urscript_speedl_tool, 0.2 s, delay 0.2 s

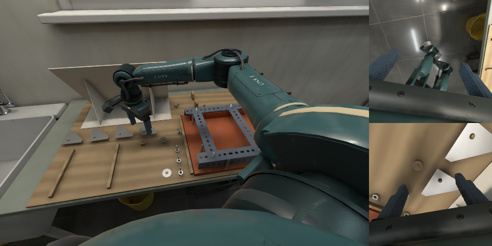R -175 401 409, 0 100 -1, -80 1 60, 85. L -441 191 -119, 0 100 1, 22 -1 98, 110. Base. Head -39 43. Camera 480, 0 68 73, 100 0 0

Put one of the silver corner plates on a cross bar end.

speedl(in_tool([0.042, 0.128, 0.031, 0.00, 0.00, -1.27]), a=5) # right
rq_move(57) # right
speedl(in_tool([0.000, 0.000, 0.000, 0.00, 0.00, 0.00]), a=5) # left
rq_move(0) # left
set_base([0.000, 0.000, 0.00])
set_head([0.00, 0.00])
